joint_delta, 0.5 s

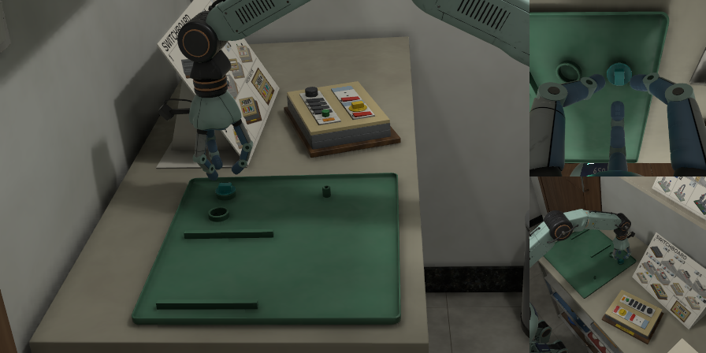R joints 10 47 63 2 63 110, 610 -111 66, -1 0 -100, -51 -86 0, 34, tips 0 -25 147, 21 13 147, -22 12 146. Torso joints 267. Base. Camera 293 1327 770, 15 -88 -45, -99 -12 -9

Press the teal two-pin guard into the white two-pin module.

R504508528503457477499t500500500i500500500m500500500 B500500500
